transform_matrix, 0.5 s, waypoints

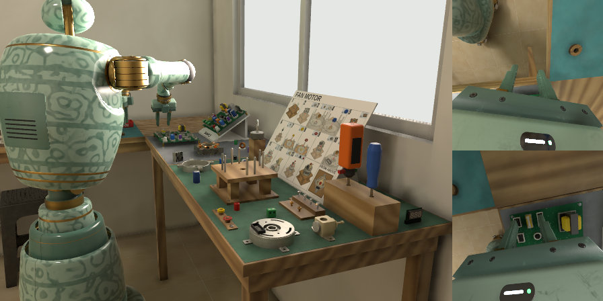R 661 -31 70, 24 22 -94, 66 -75 -1, 41. L 531 101 94, 1 1 -100, 94 33 1, 41. Base. Camera -989 -956 389, 91 33 -24, 34 -94 -1
right matrix: 0.712 0.659 0.242 0.661 0.621 -0.752 0.221 -0.031 0.328 -0.007 -0.945 0.070; gripper: 0.041
left matrix: -0.333 0.943 0.006 0.531 0.943 0.333 0.012 0.101 0.009 0.009 -1.000 0.094; gripper: 0.041
base: 0.000 0.000 0.000

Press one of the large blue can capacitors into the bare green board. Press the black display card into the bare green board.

right matrix: 0.713 0.659 0.240 0.661 0.621 -0.752 0.220 -0.032 0.326 -0.008 -0.945 0.096
left matrix: -0.333 0.943 0.006 0.531 0.943 0.333 0.012 0.101 0.009 0.010 -1.000 0.094
